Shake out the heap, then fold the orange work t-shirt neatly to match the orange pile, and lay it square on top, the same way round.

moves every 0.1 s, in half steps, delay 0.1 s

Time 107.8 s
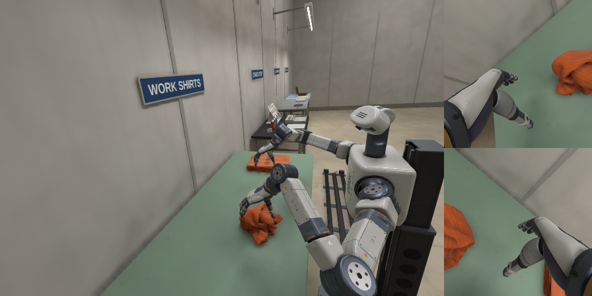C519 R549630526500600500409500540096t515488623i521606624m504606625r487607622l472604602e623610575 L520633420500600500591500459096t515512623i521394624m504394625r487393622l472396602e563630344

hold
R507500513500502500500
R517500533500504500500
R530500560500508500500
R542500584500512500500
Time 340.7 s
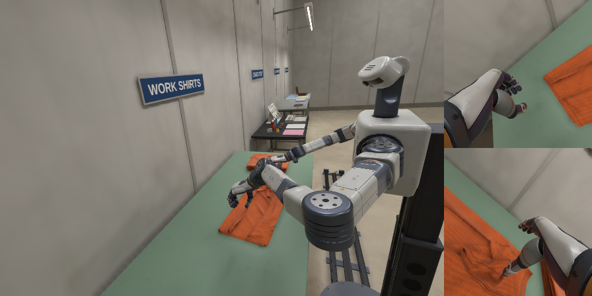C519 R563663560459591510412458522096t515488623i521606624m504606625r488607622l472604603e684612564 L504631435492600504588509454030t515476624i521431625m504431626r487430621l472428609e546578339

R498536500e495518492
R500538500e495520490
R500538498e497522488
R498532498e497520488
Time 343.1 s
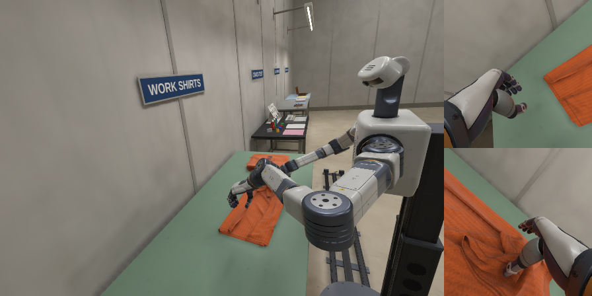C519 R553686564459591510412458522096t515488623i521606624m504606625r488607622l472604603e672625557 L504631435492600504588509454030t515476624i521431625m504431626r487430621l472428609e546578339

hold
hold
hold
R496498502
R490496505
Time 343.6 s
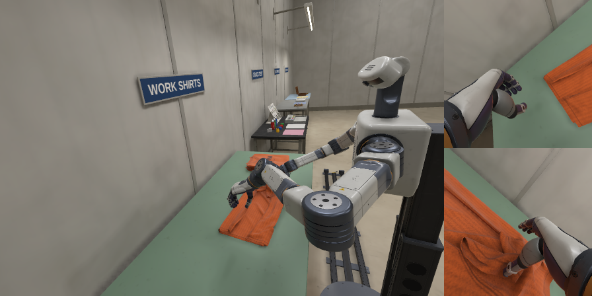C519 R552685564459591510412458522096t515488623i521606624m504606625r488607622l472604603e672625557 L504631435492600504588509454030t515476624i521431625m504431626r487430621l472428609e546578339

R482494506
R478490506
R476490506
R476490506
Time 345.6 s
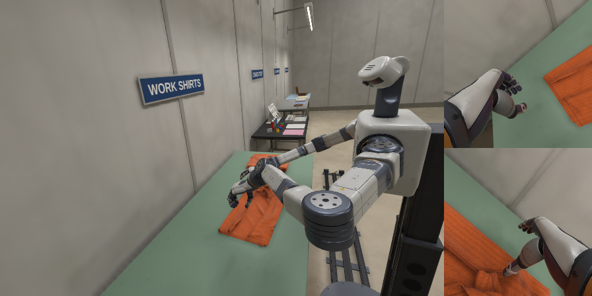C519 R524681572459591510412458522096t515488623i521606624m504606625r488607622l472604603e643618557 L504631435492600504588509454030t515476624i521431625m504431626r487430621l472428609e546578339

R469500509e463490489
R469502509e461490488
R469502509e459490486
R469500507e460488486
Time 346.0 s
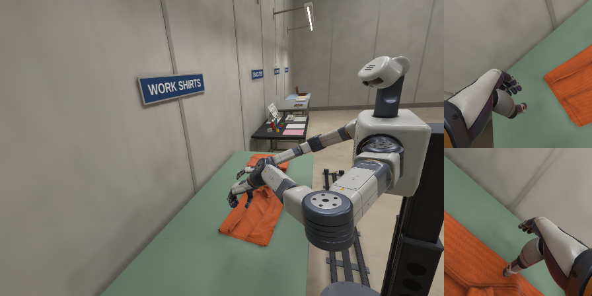C519 R518681573459591510412458522096t515488623i521606624m504606625r488607622l472604603e635616555 L504631435492600504588509454030t515476624i521431625m504431626r487430621l472428609e546578339

R472490507e467482491
R476478506e474478498
R478470506e480472504
R483468508e482470506
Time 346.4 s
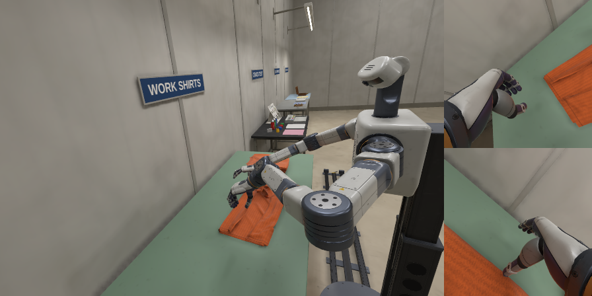C519 R513677574459591510412458522096t515488623i521606624m504606625r488607622l472604603e629611554 L504631435492600504588509454030t515476624i521431625m504431626r487430621l472428609e546578339

R489464509500500498500e489460513
R499458510500500496500e496448522
R515450513499500492500e507434533
R530444517497500488500
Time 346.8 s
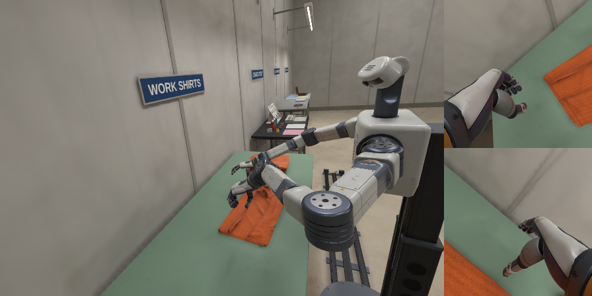C519 R514668577462592510410461522096t515488623i521606624m504606625r488607622l472604603e628602558 L504631435492600504588509454030t515476624i521431625m504431626r487430621l472428609e546578339

R538442517495500486500
R538442519497500484500
R538444517497500484500
R536442519497500484500e507402513
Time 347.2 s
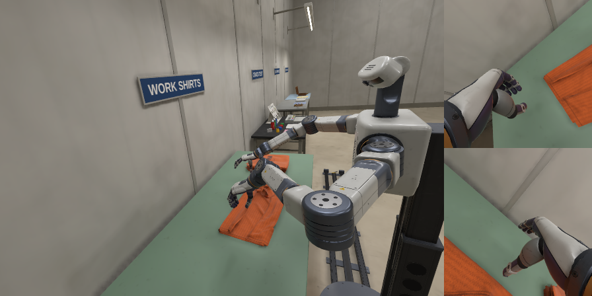C519 R521657580471595508407470523096t515488623i521606624m504606625r488607622l472604603e630582564 L504631435492600504588509454030t515476624i521431625m504431626r487430621l472428609e546578339

R538442519497500486500e517420510 Le500502502
R538442519497500486500e527444514
R538442515495500484500e542476518
R535444513495500484500
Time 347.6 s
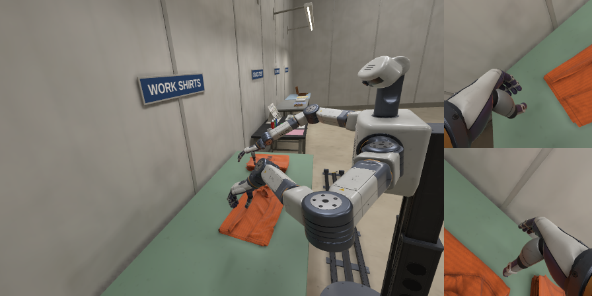C519 R529644584482598505405481524096t515488623i521606624m504606625r488607622l472604603e636571567 L504631435492600504588509454030t515476624i521431625m504431626r487430621l472428609e546578339

R529452513497500488500
R519466510497498492500
R511482505
R502494502500500498500
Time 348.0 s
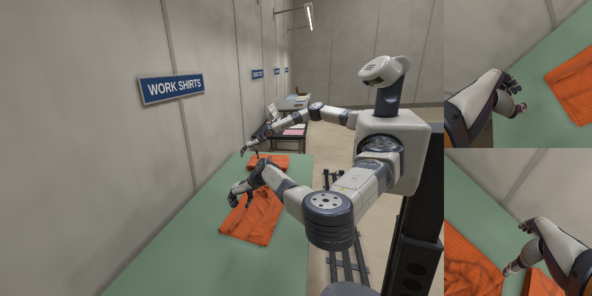C519 R533638586486599503404486523096t515488623i521606624m504606625r488607622l472604603e641568569 L504631435492600504588509454030t515476624i521431625m504431626r487430621l472428609e546578339

R500500500
hold
hold
R504504498500496500500t500511501i500483501m500488500r500488500l500491505
R507510493500492498500
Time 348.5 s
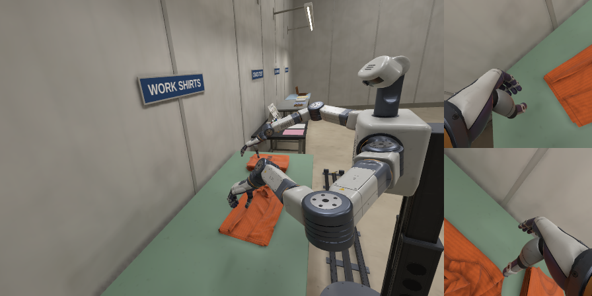C519 R533638586487599504404486523096t515488623i521605624m504606625r488606622l472604603e641568569 L504631435492600504588509454030t515476624i521431625m504431626r487430621l472428609e546578339

R513516491500488498500t500514501i500486501m500488500r500489500l500490505
R515520487500486498500t500512500i500487500m500488500r500489500l500489503
R517522484500484498500t500513500i500487500m500488500r500489500l500488502
R517522484500484496500t500512500i500489500m500488500r500489500l500487500
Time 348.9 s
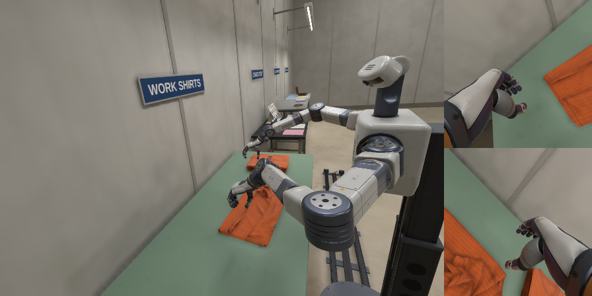C519 R536642583488599503402487515066t515505625i521583626m504589625r488590622l472588609e643571570 L504631435492600504588509454030t515476624i521431625m504431626r487430621l472428609e546578339

R517520486500484496500t500511500m500488500r500488500l500495500
R517522484500482496500t500502500m500499500l500496500
R517522484502482498500t501512498i500492498m500498499r500494500
R517522484502482498500t500503500i500499500m500497500
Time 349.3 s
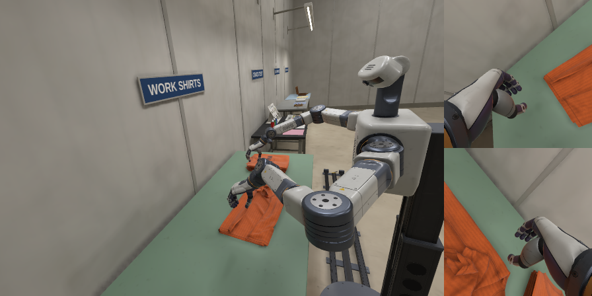C519 R540647580490600502400490501045t515517624i521574625m504579625r488576622l472578610e646575571 L504631435492600504588509454030t515476624i521431625m504431626r487430621l472428609e546578339

R517520484500484498500t500503500i500498500m500498500
R517522484500484496500t500511498i500495499m500495499
R517522484500484496500t500499500i500502500m500498500
R517522486500482496500
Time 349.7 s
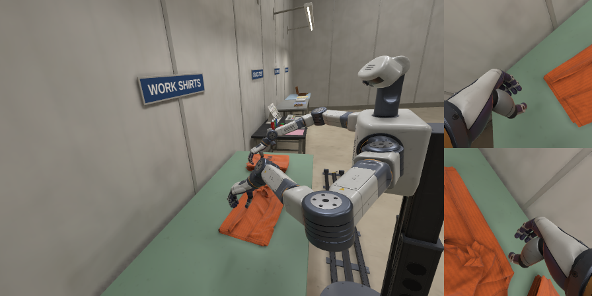C519 R543651577492600501401492490031t516526623i521569624m504574624r488575622l472577610e648579571 L504631435492600504588509454030t515476624i521431625m504431626r487430621l472428609e546578339

R517522486500482498500
R517522486500482498500
R517522484500484496500
R517520484500484496500
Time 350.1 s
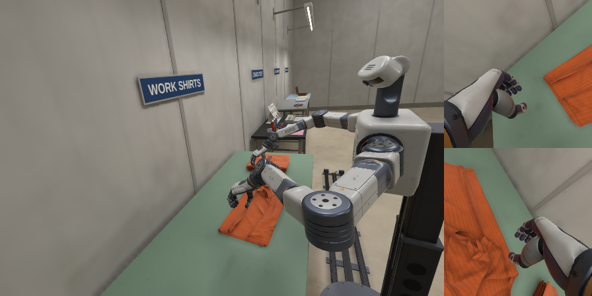C519 R547655574494600500402494479040t515520624i521574625m504574625r488575622l472577610e649583571 L504631435492600504588509454030t515476624i521431625m504431626r487430621l472428609e546578339

R517524484502484496500
R517522484500482498500
R516522482500482498500e502508500
R517522484500484496500
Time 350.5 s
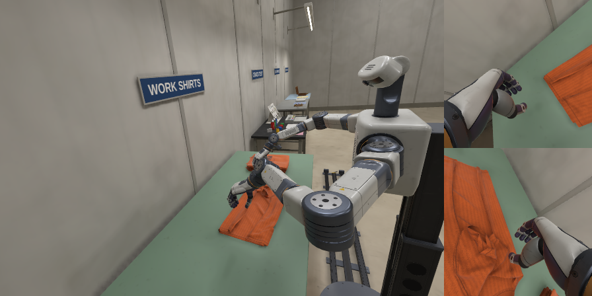C519 R551660571496600500406496466040t515520624i521574625m504574625r488575622l472577610e650585571 L504631435492600504588509454030t515476624i521431625m504431626r487430621l472428609e546578339

R517520484502484496500
R517520484500484496500
R517522484500482498500
R517522484500484498500
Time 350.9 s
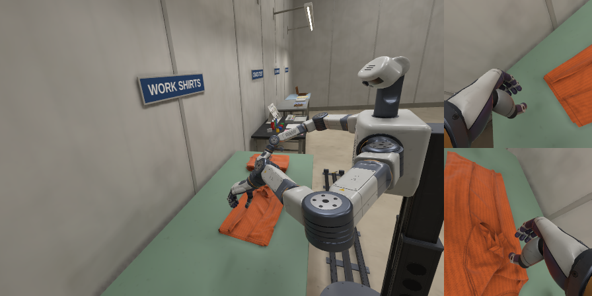C519 R553664568498600500410498457040t515520624i521574625m504574625r488575622l472577610e650587571 L504631435492600504588509454030t515476624i521431625m504431626r487430621l472428609e546578339

R513518489500486498500
R509512491500490498500
hold
R502502498
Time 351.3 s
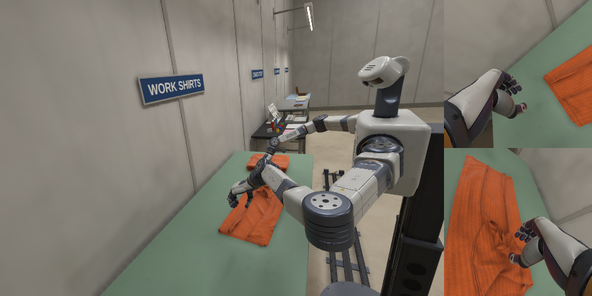C519 R556667566500600500414500449040t515520624i521574625m504574625r488575622l472577610e650589571 L504631435492600504588509454030t515476624i521431625m504431626r487430621l472428609e546578339

hold
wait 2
R500508500500498500500
R498516498500494500500
R498526498498490502500
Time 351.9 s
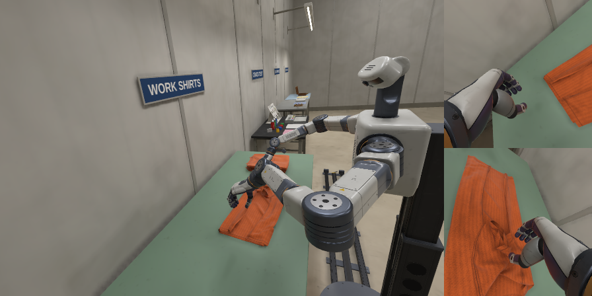C519 R556668566500600500415500448040t515520624i521574625m504574625r488575622l472577610e650590570 L504631435492600504588509454030t515476624i521431625m504431626r487430621l472428609e546578339

R498530498498490502500
R500534498498490502500
R498534498498488502500
R498536498498488504500
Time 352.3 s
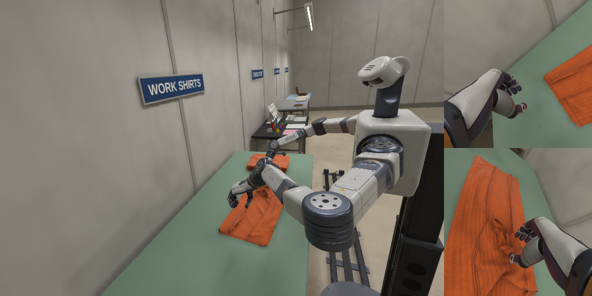C519 R556675565498600498420498441040t515520624i521574625m504574625r488575622l472577610e647596568 L504631435492600504588509454030t515476624i521431625m504431626r487430621l472428609e546578339

R498534498498488504500
R498534498498490502500
R498532500498492502500e483518488
R500528498
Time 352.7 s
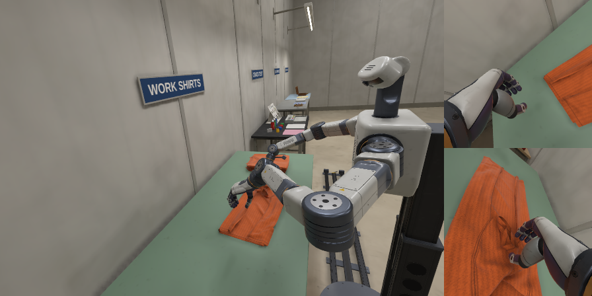C519 R555682564496600497424495435040t515520624i521574625m504574625r488575622l472577610e644601566 L504631435492600504588509454030t515476624i521431625m504431626r487430621l472428609e546578339

R500524500500498500500
R500522498
R500522500
R500522500
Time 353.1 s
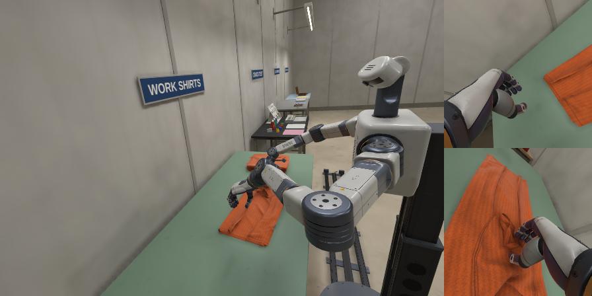C519 R555687564496600496425495434040t515520624i521574625m504574625r488575622l472577610e643604564 L504631435492600504588509454030t515476624i521431625m504431626r487430621l472428609e546578339

R500522500
R500518500
R500514500
hold
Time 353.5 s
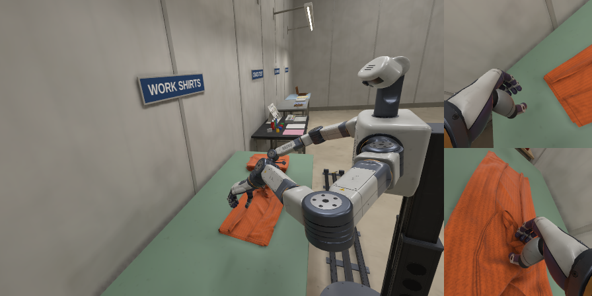C519 R555691564496600496425495434040t515520624i521574625m504574625r488575622l472577610e641607562 L504631435492600504588509454030t515476624i521431625m504431626r487430621l472428609e546578339

hold
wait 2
Rt500504500i500496500m500495500r500494500l500496500
hold
Rt500504500i500496500m500495500r500494500
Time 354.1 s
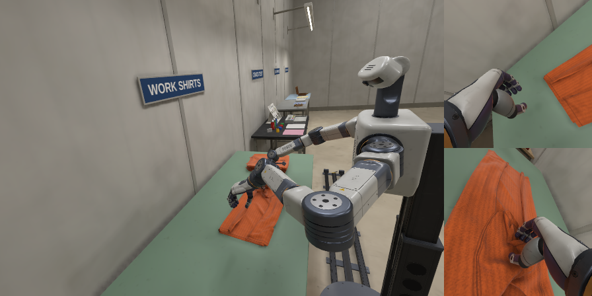C519 R555691564496600497425495434036t515521624i521572625m504572625r488572622l472575610e641607562 L504631435492600504588509454030t515476624i521431625m504431626r487430621l472428609e546578339

Rt500503500i500496500m500495500r500494500l500496500
Rt499503500i500496500m500495500r500494500l500495500
Rt499503500i500496500m500495500r500494500
Rt500504500i500496500m500495500r500494500l501494500
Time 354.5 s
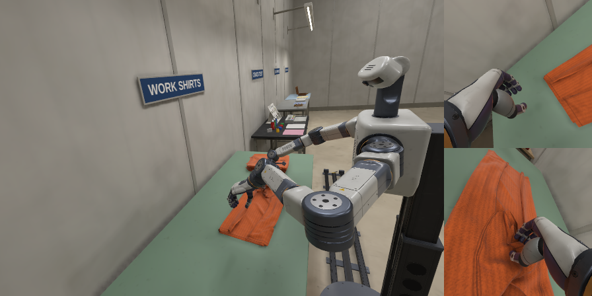C519 R555691564496600497425495434026t515526624i521567625m504565625r488564622l472569610e641607562 L504631435492600504588509454030t515476624i521431625m504431626r487430621l472428609e546578339

Rt500504500i500496500m500495500r500494500l501494500
Rt500504500i500496500m500495500r500494500l500494500
Rt500504500i500496500m500495500r500494499l500494500
Rt500504500i500496500m500495500r500494499l500494500
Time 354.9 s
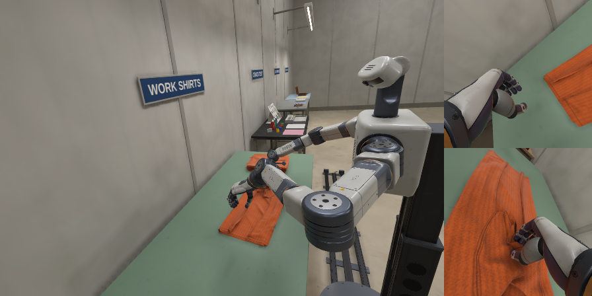C519 R555691564496600497425495434016t515530624i521562625m504559625r488556622l472562610e641607562 L504631435492600504588509454030t515476624i521431625m504431626r487430621l472428609e546578339

Rt500504500i500495500m500495500r500494500l500494500
Rt500504500i500495500m500495500l500494500
Rt500505500i500495500m500495500r500495500l500494500
Rt500505500i500495500m500494500r500496500l500494499
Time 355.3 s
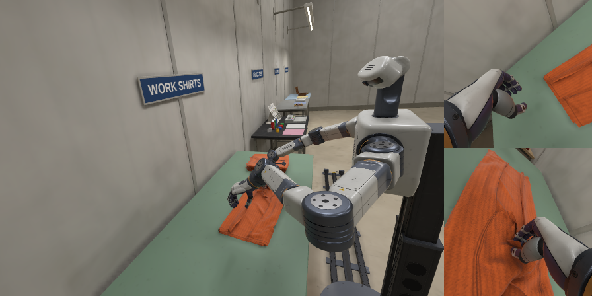C519 R555691564496600497425495434005t515534624i521556625m504553626r488550622l472554610e641607562 L504631435492600504588509454030t515476624i521431625m504431626r487430621l472428609e546578339

Rt500505500i500495500m500494499l500495499
Rt500505500i500495500m500495499
Rt500506500i500494499
Rt500507499i500494498
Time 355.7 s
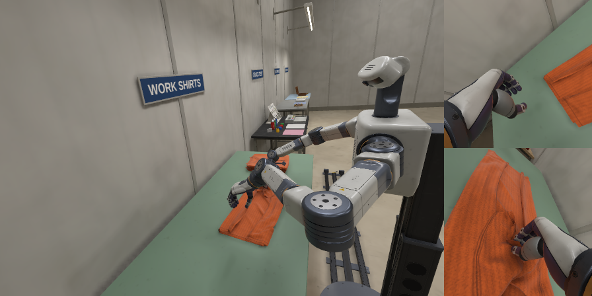C519 R555691564496600497425495434000t515537625i521552626m503550626r488547622l472549609e641607562 L504631435492600504588509454030t515476624i521431625m504431626r487430621l472428609e546578339

Rt500508498
Rt501519493i499490496m501493497
Rt503530486i498484493m502490495
Rt504535482i498480491m502488493
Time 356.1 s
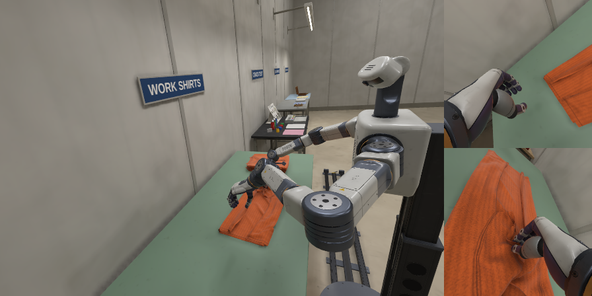C519 R555691564496600497425495434000t516540625i524550626m505550627r488547622l472549609e641607562 L504631435492600504588509454030t515476624i521431625m504431626r487430621l472428609e546578339

hold
Ri495482491
Ri497481491
hold
Rt504531484
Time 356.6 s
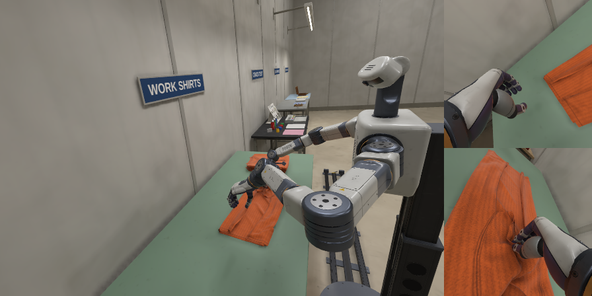C519 R555691564496600497425495434000t515542624i521551626m503550626r488547622l472549609e641607562 L504631435492600504588509454030t515476624i521431625m504431626r487430621l472428609e546578339

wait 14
R498496500
R494492501502502500500
R490484503502504498500
R488480503502506498500
R488480501502508498500
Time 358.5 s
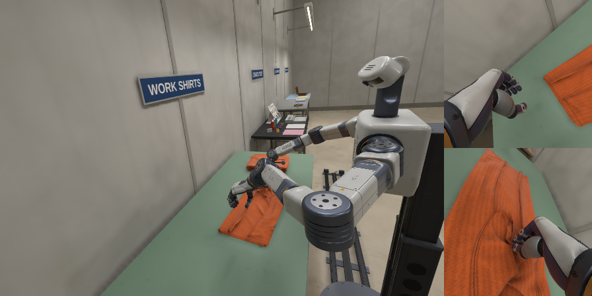C519 R553688565497600498423496436000t515542624i521551626m503550626r488547622l472549609e641605563 L504631435492600504588509454030t515476624i521431625m504431626r487430621l472428609e546578339

R488480501502508498500
R488478503502506496500
R488480503502506496500
R488484501
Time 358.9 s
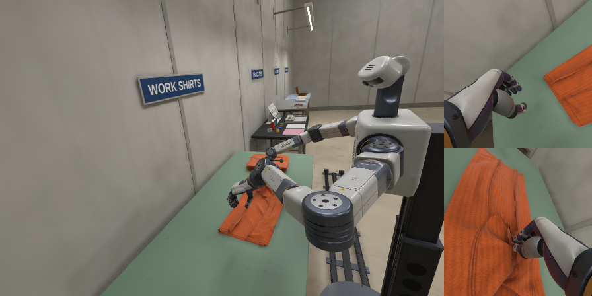C519 R551684565499600499420499440000t515542624i522551626m503550626r488547622l472549609e640602564 L504631435492600504588509454030t515476624i521431625m504431626r487430621l472428609e546578339

R492488501502504498500
hold
hold
hold
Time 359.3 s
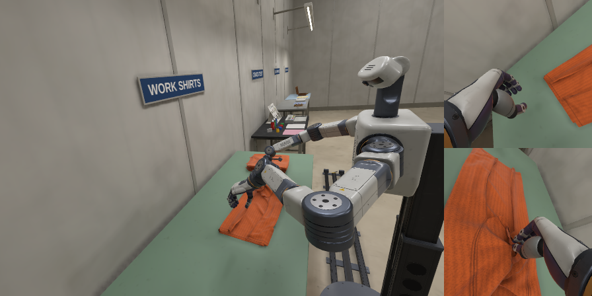C519 R550682565500600500419500441000t516542624i522551626m503550626r488547622l472549609e639601564 L504631435492600504588509454030t515476624i521431625m504431626r487430621l472428609e546578339

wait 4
Rt504530484m502489494
Rt502518491i499490495m502497496r499506500l499506501
Rt500497499i499507500m501512501r499515500l499514501
Rt499483501i499516501m501519501r499519501l500520501
Rt499479501i499517499m501513499r500518500l501513500
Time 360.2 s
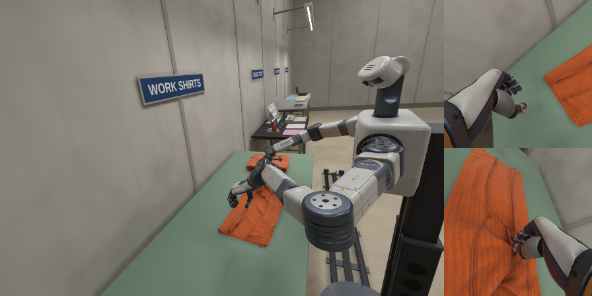C519 R550682565500600500419500441005t515539623i521558626m503560627r487560622l471562610e639601564 L504631435492600504588509454030t515476624i521431625m504431626r487430621l472428609e546578339

Ri500514499m501511498r501508499l501507499
Rt500494500i500505499m501505499r501504499l501504499
Rm500503500
hold
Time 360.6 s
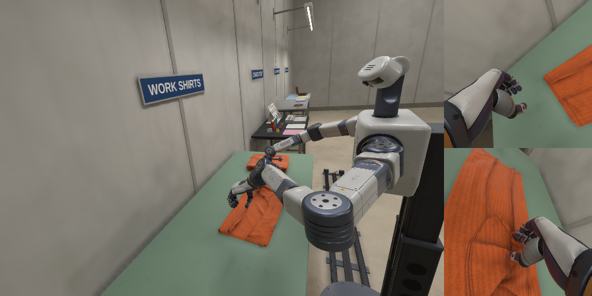C519 R550682565500600500419500441032t515523624i521570625m504570625r488569621l472570609e639601564 L504631435492600504588509454030t515476624i521431625m504431626r487430621l472428609e546578339

Rl500501500
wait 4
R498500500
R496502500500502502500
R492504503498508504500
R490510503497512506500e500504500
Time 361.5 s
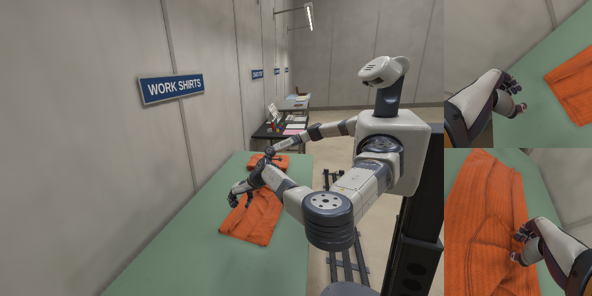C519 R550683565499600500419499442031t515524624i521569625m504570625r488570621l472572609e639601564 L504631435492600504588509454030t515476624i521431625m504431626r487430621l472428609e546578339

R486512505497516506500
R484512503497516506500
R484510503497516506500
R482510502497516506500
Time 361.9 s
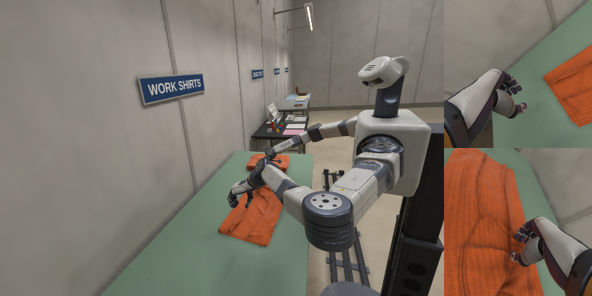C519 R547685566495600498413494451031t515524624i521569625m504570625r488570621l472572609e639603563 L504631435492600504588509454030t515476624i521431625m504431626r487430621l472428609e546579339

R478508502497514506500
R472506505497512506500
R470504507498512504500
R470504505500512504500
